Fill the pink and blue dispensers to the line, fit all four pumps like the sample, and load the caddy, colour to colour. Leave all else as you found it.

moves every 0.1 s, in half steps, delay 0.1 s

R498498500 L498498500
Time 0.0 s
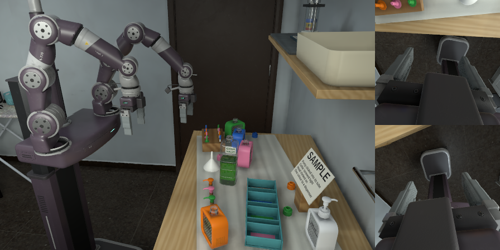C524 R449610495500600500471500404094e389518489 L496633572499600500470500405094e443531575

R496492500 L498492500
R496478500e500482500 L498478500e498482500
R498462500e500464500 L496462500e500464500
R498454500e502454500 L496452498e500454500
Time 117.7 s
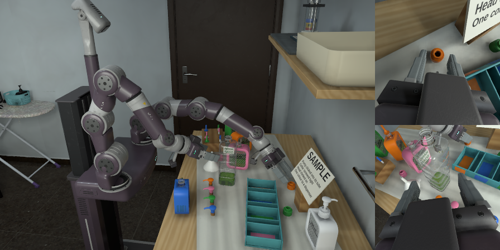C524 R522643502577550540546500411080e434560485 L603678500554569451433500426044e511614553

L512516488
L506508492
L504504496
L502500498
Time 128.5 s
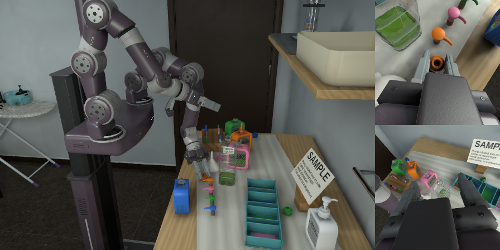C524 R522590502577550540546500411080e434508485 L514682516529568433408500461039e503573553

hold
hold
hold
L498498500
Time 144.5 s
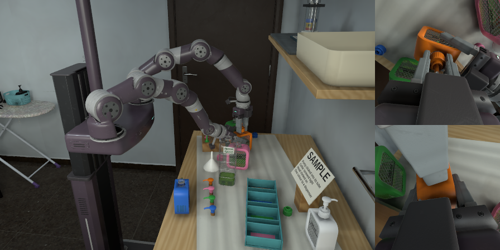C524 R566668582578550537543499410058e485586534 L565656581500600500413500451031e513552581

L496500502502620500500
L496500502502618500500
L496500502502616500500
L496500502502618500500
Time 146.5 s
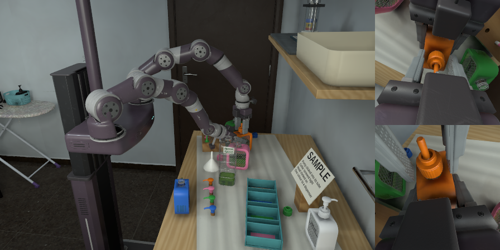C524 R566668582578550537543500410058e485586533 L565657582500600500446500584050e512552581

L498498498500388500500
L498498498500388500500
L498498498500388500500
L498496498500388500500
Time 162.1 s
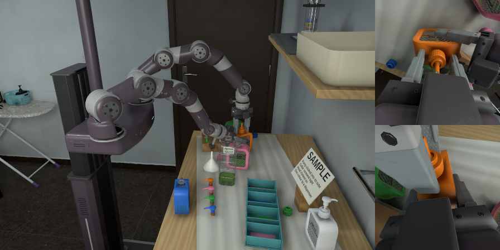C524 R566668582578550537543500410058e485586533 L565657582500600500408500462050e512553581

L498498500500456500500
hold
hold
L496498498
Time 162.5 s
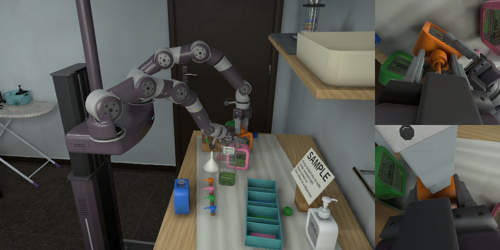C524 R566668582578550537543500410058e485586533 L565658582500600500430500428050e512554581

hold
hold
hold
hold
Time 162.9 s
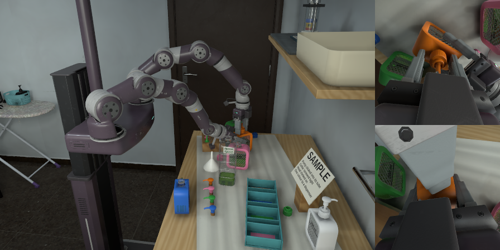C524 R566668582578550537543500410058e485586533 L565658582500600500430500429050e512553581

hold
L498498498500500500460
L498498498500500500460
L498496498500500500467
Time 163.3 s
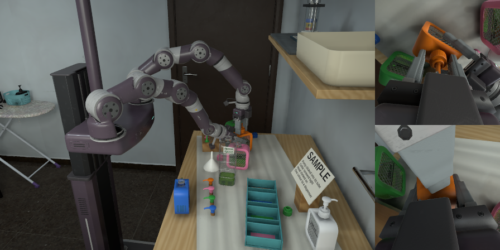C524 R566668582578550537543500410058e485586533 L565658582500600500430500429033e512554581

hold
hold
hold
L498496498500526498500
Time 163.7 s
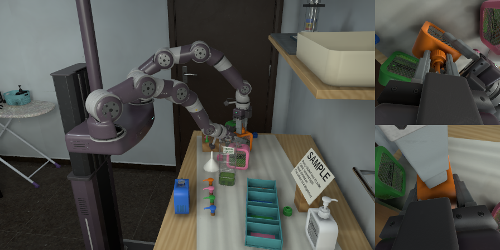C524 R566668582578550537543500410058e485586533 L565658582499600500430500429030e512554581

L498496498500570498500
L496498500500608500500
L496498502500622500500
L496498500500624500500
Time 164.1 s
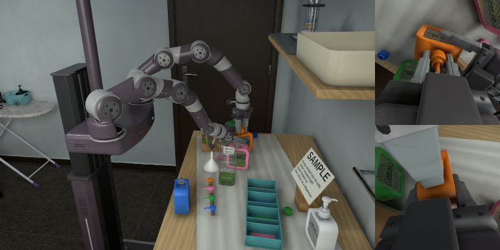C524 R566668582579550535540499409058e485585534 L565658582500600500408500461032e512553581

L496498498500624502500
L494498496500622502500
L492498494500622502500
L492498496500622502500
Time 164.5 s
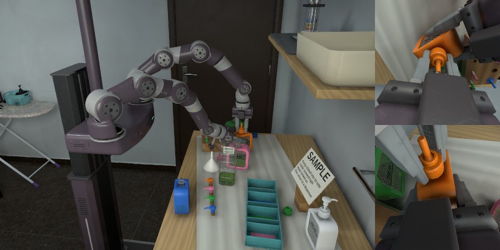C524 R566668581579550535541500409058e484585534 L566657582501600500410501543032e512553581

L490500498502624502500
L490500500502598502500
L488500500500554504500
L488500500500518504500
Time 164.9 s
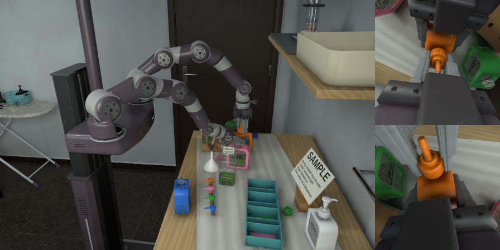C524 R566668582579550535541499409058e484585534 L566657581502600500466501594032e512553581

hold
hold
hold
hold
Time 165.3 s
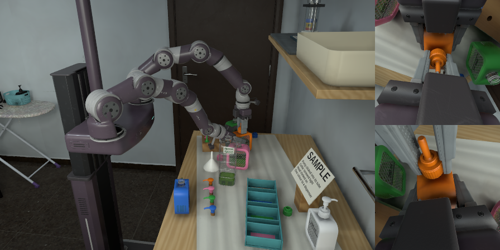C524 R566668582579549536542499409058e484586534 L566657581501600500472501596031e512553581

hold
hold
hold
hold
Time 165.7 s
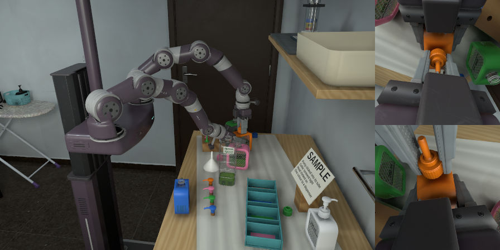C524 R566668582579549536542499409058e484586534 L566657581501600500472501596031e512553581

hold
hold
hold
hold
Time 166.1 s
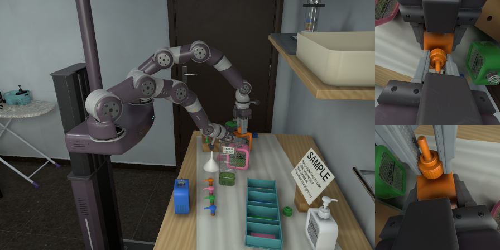C524 R566668582579549536542499409058e484586534 L566657581501600500472501596031e512553581

hold
hold
hold
hold
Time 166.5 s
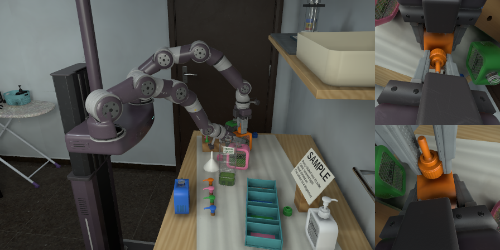C524 R566668582579549536542499409058e484586534 L566657581501600500472501596031e512553581

hold
hold
hold
hold
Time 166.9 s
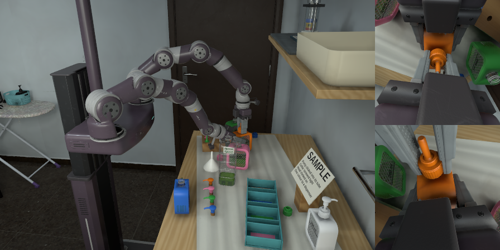C524 R566668582579549536542499409058e484586534 L566657581501600500472501596031e512553581

hold
hold
hold
hold
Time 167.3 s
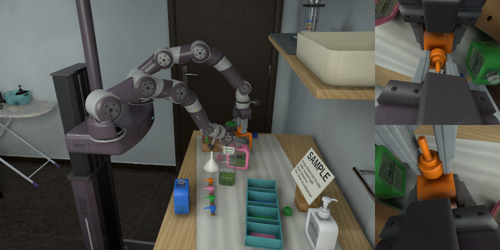C524 R566668582579549536542499409058e484586534 L566657581501600500472501596031e512553581

hold
hold
hold
hold
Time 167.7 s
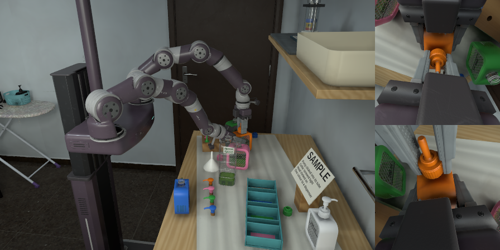C524 R566668582579549536542499409058e484586534 L566657581501600500472501596031e512553581

hold
hold
hold
hold
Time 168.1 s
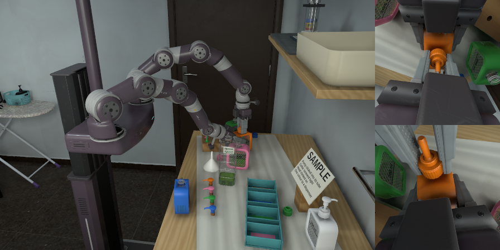C524 R566668582579549536542499409058e484586534 L566657581501600500472501596030e512553581

hold
hold
hold
hold
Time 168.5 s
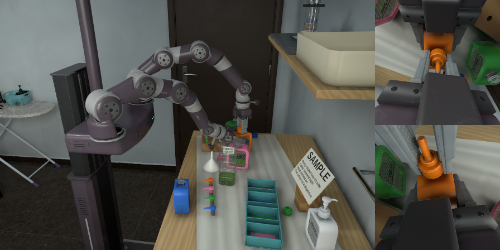C524 R566668582579549536542499409058e484586534 L566657581501600500472501596030e512553581

hold
hold
hold
hold
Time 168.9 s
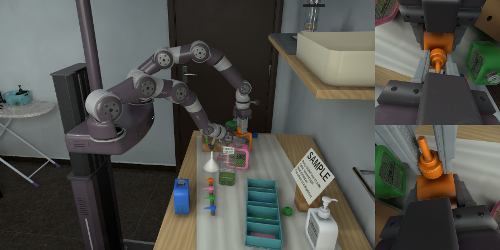C524 R566668582579549536542499409058e484586534 L566657581501600500472501596030e512553581

hold
hold
hold
hold
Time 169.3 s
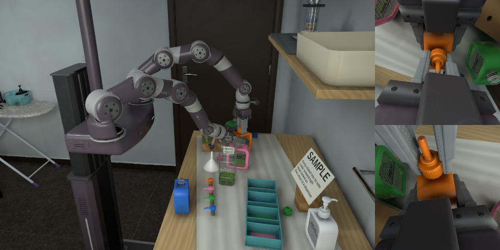C524 R566668582579549536542499409058e484586534 L566657581501600500472501596030e512553581

hold
hold
hold
hold
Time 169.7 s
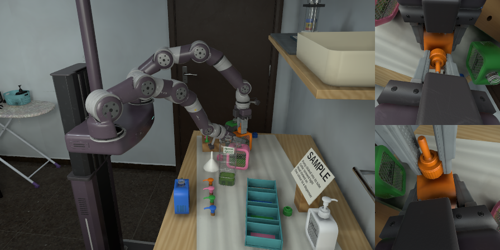C524 R566668582579549536542499409058e484586534 L566657581501600500472501596030e512553581

hold
hold
hold
hold
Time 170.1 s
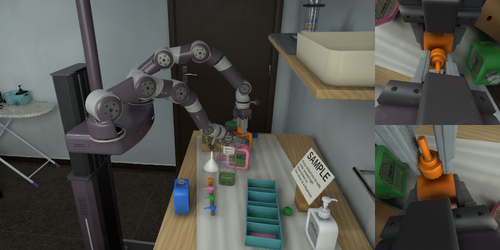C524 R566668582579549536542499409058e484586534 L566657581501600500472501596030e512553581

hold
hold
hold
hold
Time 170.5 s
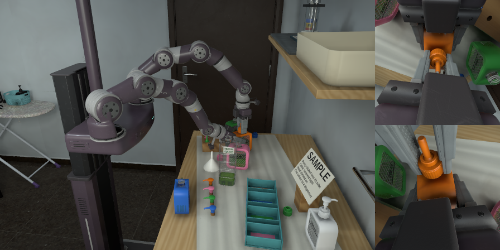C524 R566668582579549536542499409058e484586534 L566657581501600500472501596030e512553581

hold
hold
hold
hold
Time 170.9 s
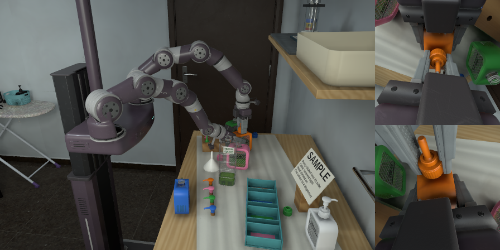C524 R566668582579549536542499409058e484586534 L566657581501600500472501596030e512553581

hold
hold
hold
hold
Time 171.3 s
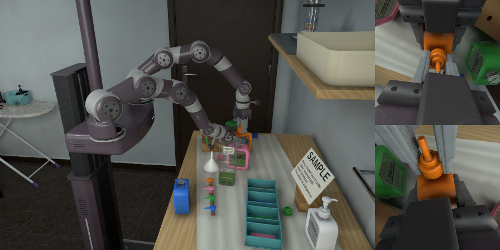C524 R566668582579549536542499409058e484586534 L566657581501600500472501596030e512553581

hold
R504498498502498502522 L490500500502502502520
hold
hold
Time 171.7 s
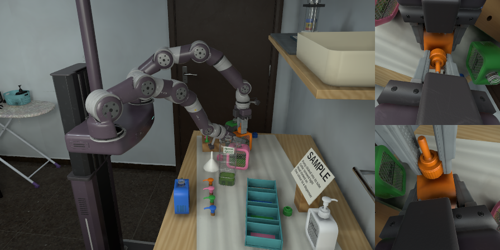C524 R566668582579549537542499409070e485586534 L565657581501600500472500596035e512553581

hold
R496498498500500500500
R482488490
R460474479
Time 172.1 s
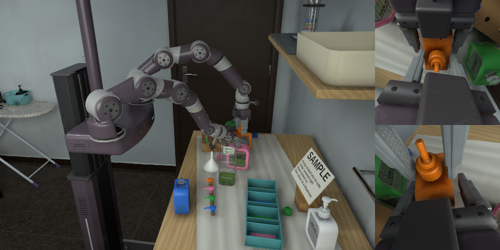C524 R566668582578550537543500410080e485586533 L565658582500600500473500596050e512553581

R441458471
R427450462
R429438454 L498478500
R441424449502502500500 L498450500
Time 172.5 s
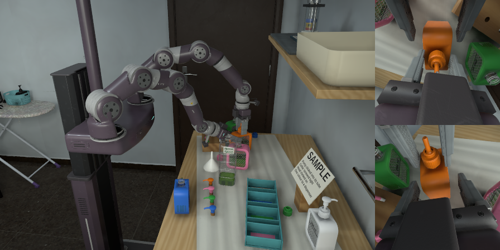C524 R556661577578550537543500410080e481573533 L565658582500600500473500596050e512553581

R455418443504502500500 L496424496500496500500
R461416437506502500500 L494412492500490500495
R465416433506502500500 L490412480500476500500
R468418429504504500500 L485416462500458500500
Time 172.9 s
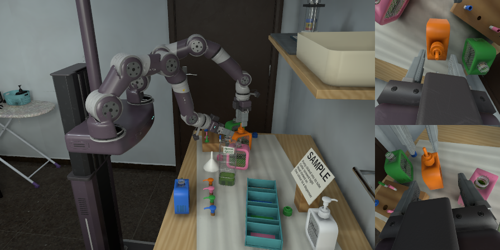C524 R545645565578549538542502409080e476554526 L565644581500600500470500595045e508545581

R468424423504504500500 L475422441500442500500
R466432417504506500500 L464430427500432500500
R466440413504506502500 L452442419498426500500
R462450409504508506500 L442452417498424500500
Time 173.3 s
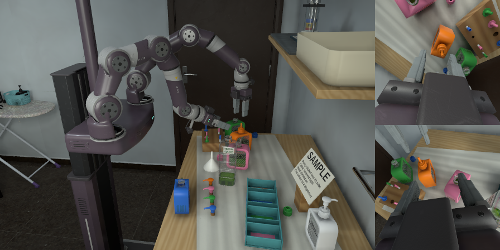C524 R538629550579548538540506409080e469537515 L560628571501600501436500577045e500533575

R462458403504510508500 L432462418498420500500
R460468399502512508500 L424474422496418500500
R462478395500514510500 L418488426496418500500
R462486395498516514500 L414498430496418500500
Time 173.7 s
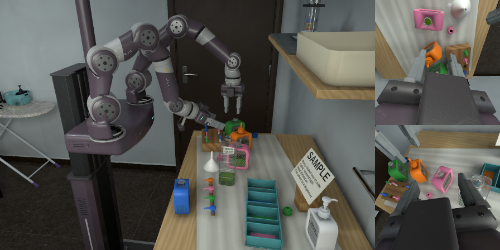C524 R531621531579551534534510406080e461526502 L547620554502600500405502531045e489524568

R464496393498518516500 L413510432496418498500
R464506391496520516500 L415520434496420498500
R466516389496522518500 L419534434494420498500
R470522391494524520500 L429548434494424496500
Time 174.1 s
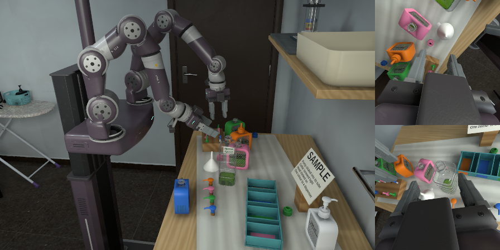C524 R523620508577560524522511403080e455520491 L529622541505600500404505473045e478519563

R474528389494526522500 L443564435494426494500
R476534389491526524500 L459576435492430492500
R476540393491526524500e502500480 L477584437492434490500e527538433
R478540397490526522500e519508466 L491592440490436488500e521522454
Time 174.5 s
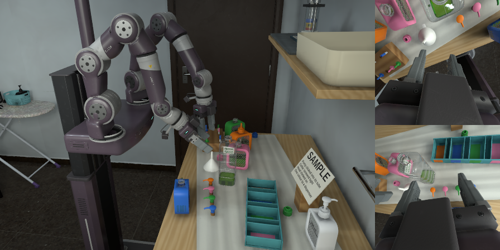C524 R517626486569571510504510401080e454519483 L517634527510600500431507427045e476522554

R480538406492524520500 L501594442490442486500e525566435
R482536414492520518500 L509594446490446486500
R484526426492518514500 L513584452488454488500
R483522436494516512500 L511574458488460490500
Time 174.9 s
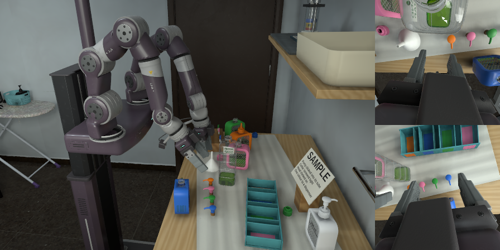C524 R513634466559581496487504401080e458521476 L517653515519598501468507405045e481535540

R487514458496510508500 L511564464490468490500
L511556468492474492500
L506538478492484494500
R498498502
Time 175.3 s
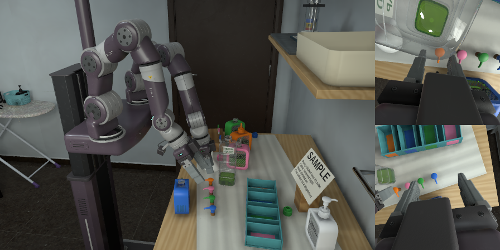C524 R511637457554584490480501402080e459523472 L520667507525597500493502400045e483550533

R498498502
hold
hold
hold
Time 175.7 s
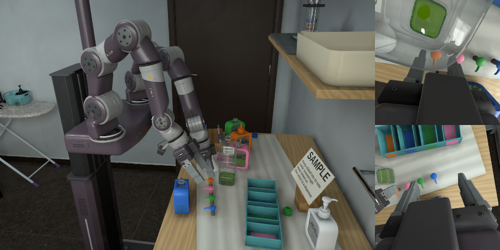C524 R511637457554584489480500402080e459523472 L520669506526597499496500400045e482552533

hold
R500498506 L500500504
hold
hold
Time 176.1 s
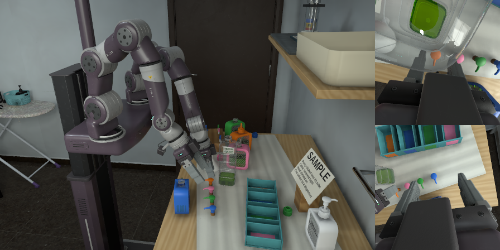C524 R511637457554584489480500402080e459523472 L520669506526597499496500400045e482552533

hold
hold
hold
hold
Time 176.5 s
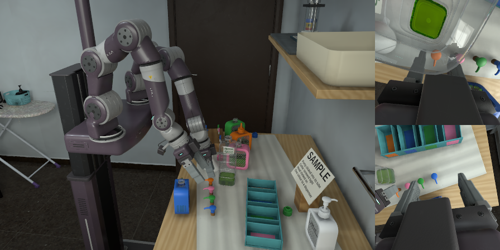C524 R511637457554584489480500402080e459523472 L520669506526597499496500400045e483552533

L500520504
L502540504
L502546504
L502538502
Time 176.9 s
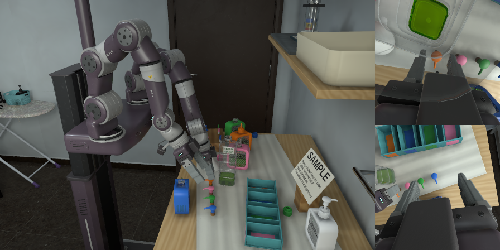C524 R511637457554584489480500402080e459523472 L520673507526597499496500400045e483556532

L498530502
L498520502
L498512500
L498508502
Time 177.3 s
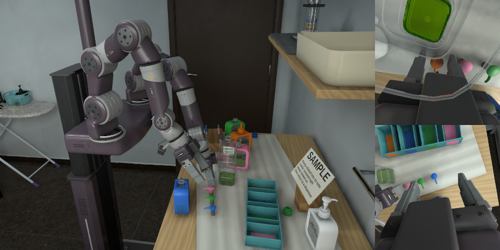C524 R511637457554584489480500402080e459523472 L521680507526597499496500400045e484562531

hold
hold
hold
L498498502500500500460
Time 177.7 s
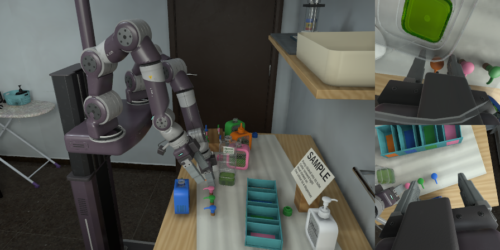C524 R511637457554584489480500402080e459523472 L521682507526597499496500400045e484564531

L498498502500500500460
L498498502500500500469
hold
hold
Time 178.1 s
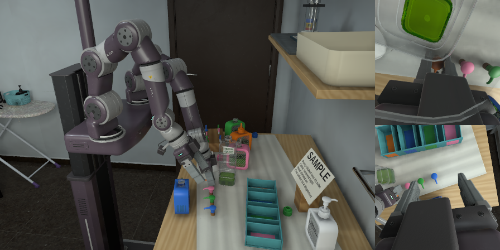C524 R511637457554584489480500402080e459523472 L521681507526597499496500400025e484564531

hold
hold
hold
hold
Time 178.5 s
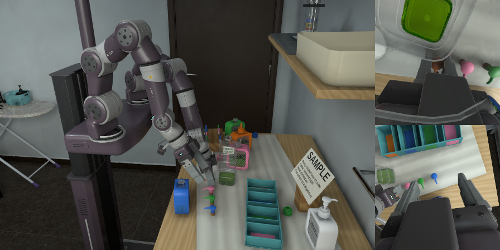C524 R511637457554584489480500402080e459523472 L521681507526597499496500400024e485564531

hold
hold
hold
hold
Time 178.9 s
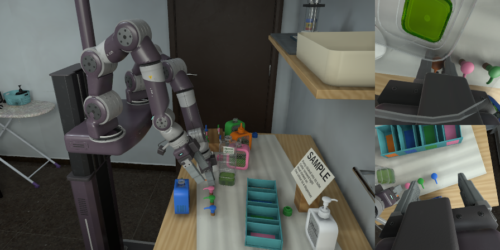C524 R511637457554584489480500402080e459523472 L521681507526597499496500400024e485564531

hold
hold
hold
hold
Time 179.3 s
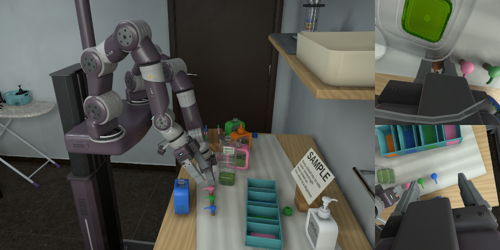C524 R511637457554584489480500402080e459523472 L521681507526597499496500400024e485564531

hold
hold
hold
hold
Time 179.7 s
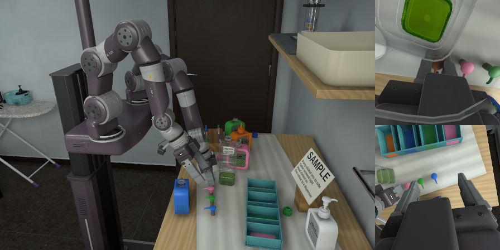C524 R511637457554584489480500402080e459523472 L521681507526597499496500400024e485564531

hold
hold
hold
hold
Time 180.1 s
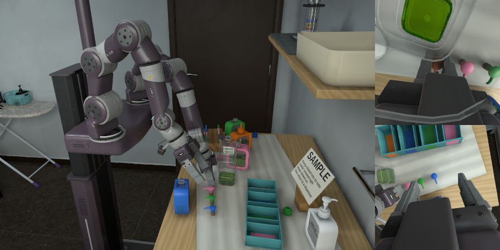C524 R511637457554584489480500402080e459523472 L521681507526597499496500400024e485564531

hold
hold
hold
hold
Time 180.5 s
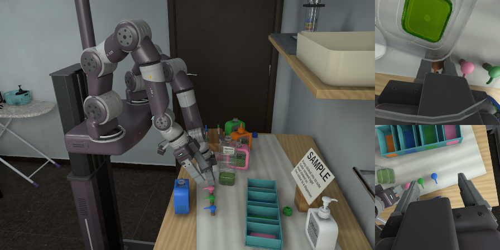C524 R511637457554584489480500402080e459523472 L521681507526597499496500400024e485564531

hold
hold
hold
hold
